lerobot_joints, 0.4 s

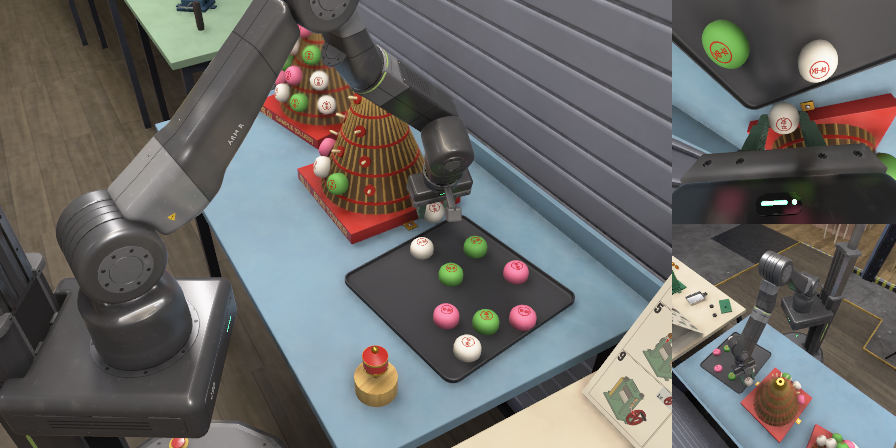R joints -37 59 74 34 39 -94, 523 378 58, -4 40 -91, -96 -26 -7, 44. Torso joints 506. Base. Camera 434 -615 864, -8 76 -65, 100 6 -6
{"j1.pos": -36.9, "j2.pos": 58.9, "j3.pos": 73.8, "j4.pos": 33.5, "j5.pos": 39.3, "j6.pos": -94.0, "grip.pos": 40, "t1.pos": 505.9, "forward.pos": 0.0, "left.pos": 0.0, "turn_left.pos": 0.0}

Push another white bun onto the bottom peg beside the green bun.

{"j1.pos": -27.7, "j2.pos": 55.2, "j3.pos": 92.2, "j4.pos": 85.3, "j5.pos": 45.6, "j6.pos": -137.3, "grip.pos": 31, "t1.pos": 505.9, "forward.pos": 0.0, "left.pos": 0.0, "turn_left.pos": 0.0}
